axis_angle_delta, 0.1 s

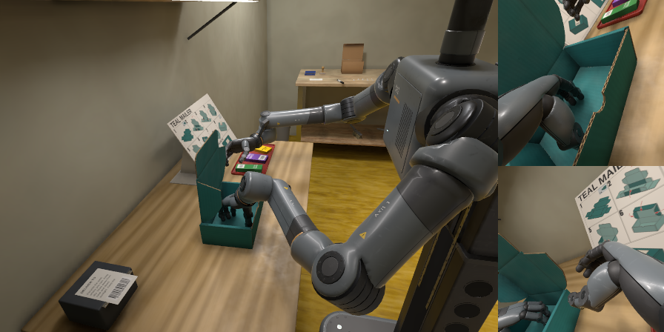R 612 -235 1000, -1 96 -28, 100 3 6, 40, tips 17 19 124, 26 75 125, 6 75 125, -15 76 121. L 536 -4 898, 1 0 -100, -80 60 -1, 73, tips 16 -1 123, 28 -91 124, 6 -91 124, -17 -92 121. Base. Camera 317 686 1506, 22 -85 -49, -97 -22 -4

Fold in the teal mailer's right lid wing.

right position: 4.1 0.6 -0.3; rotation: -0.97 0.22 -0.05 9.2; gripper: 4.0; thumb: 0.0 0.0 0.0; index: 0.0 0.0 0.0; ring: 0.0 0.0 0.0
left position: -0.1 0.3 -1.3; rotation: -0.01 0.99 0.17 0.4; gripper: 7.4; thumb: 0.2 0.0 0.0; index: 0.0 0.0 0.0; middle: 0.0 -0.2 0.1; ring: 0.0 0.0 0.0
base: 0.0 0.0 0.0
